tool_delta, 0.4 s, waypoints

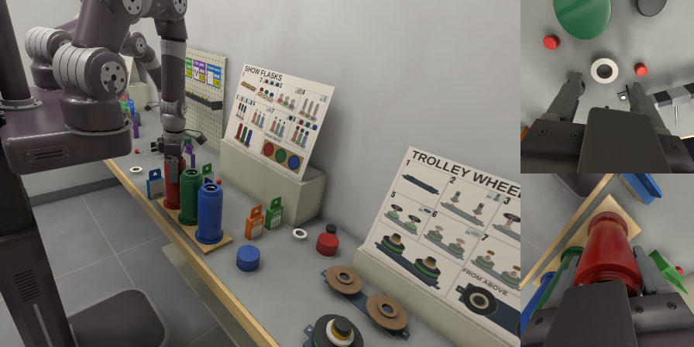R -235 463 839, -1 100 0, -12 0 99, 70. L -410 527 1355, 0 100 0, 18 0 -98, 68. Base. Camera 598, 5 46 89, 99 -10 0

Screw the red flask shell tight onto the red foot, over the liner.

R499499505500500604488 L500500500 B500500500
